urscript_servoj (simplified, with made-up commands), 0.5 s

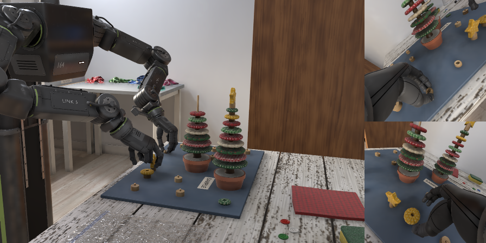R joints 44 60 -78 120 30 -43 72, 439 -137 62, -6 33 -94, 98 18 0, 50, tips 12 8 104, 20 70 105, 5 71 105, -8 34 55, -18 33 50. L joints 59 51 -106 123 7 -58 94, 406 120 23, 2 -12 -99, -98 17 -4, 11, tips 13 -28 105, 20 -52 106, 6 -50 106, -8 -34 55, -18 -33 50. Torso joints 746. Base. Camera 843 -1085 409, -29 93 -22, 95 30 1
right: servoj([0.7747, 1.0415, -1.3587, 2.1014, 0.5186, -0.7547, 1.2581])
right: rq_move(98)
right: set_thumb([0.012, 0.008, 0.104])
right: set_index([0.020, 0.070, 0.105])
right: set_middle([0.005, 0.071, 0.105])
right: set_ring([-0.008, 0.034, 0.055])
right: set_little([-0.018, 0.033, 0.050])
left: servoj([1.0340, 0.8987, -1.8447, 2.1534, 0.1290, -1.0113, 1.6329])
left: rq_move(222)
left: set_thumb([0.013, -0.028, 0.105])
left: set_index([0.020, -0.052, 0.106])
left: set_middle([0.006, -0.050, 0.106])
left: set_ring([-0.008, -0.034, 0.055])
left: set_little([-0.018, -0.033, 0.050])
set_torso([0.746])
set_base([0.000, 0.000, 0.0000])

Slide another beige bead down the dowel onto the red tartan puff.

right: servoj([0.7721, 1.0397, -1.3596, 2.0966, 0.5157, -0.7506, 1.2582])
right: set_thumb([0.013, 0.008, 0.104])
left: servoj([1.1909, 0.8856, -1.8113, 2.2255, 0.3398, -1.0647, 1.5437])
left: rq_move(255)
left: set_thumb([0.013, -0.035, 0.103])
left: set_index([0.019, -0.049, 0.105])
left: set_middle([0.006, -0.047, 0.104])
left: set_ring([-0.008, -0.034, 0.051])
left: set_little([-0.018, -0.033, 0.047])
set_torso([0.747])
set_base([0.000, 0.000, 0.0003])
